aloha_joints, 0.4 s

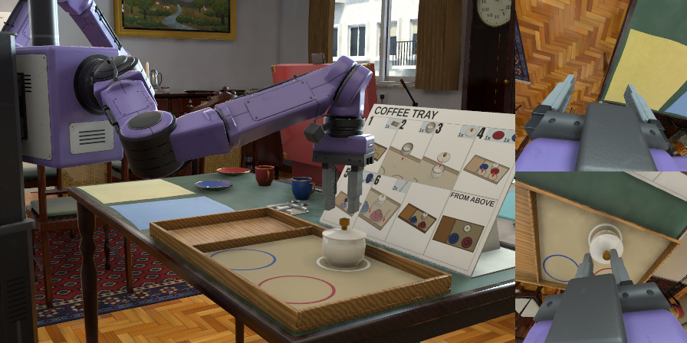R joints 121 129 82 97 -54 -139 11, 186 -689 111, 0 1 -100, 16 -99 -1, 34. L joints 158 -10 -11 113 34 -56 -19, 460 279 154, 0 0 -100, -26 -97 0, 94. Torso joints 694. Base. Camera -695 -1225 342, 76 63 -17, 64 -77 0
[2.761, -0.180, -0.197, 1.976, 0.585, -0.980, -0.340, 1.00, 2.110, 2.255, 1.431, 1.695, -0.943, -2.429, 0.191, 0.36, 0.694, 0.000, 0.000, 0.000]

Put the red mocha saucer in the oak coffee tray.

[2.764, -0.181, -0.197, 1.976, 0.586, -0.984, -0.338, 1.00, 1.945, 2.171, 1.450, 1.873, -0.755, -2.335, 0.552, 0.36, 0.693, 0.000, 0.000, 0.000]
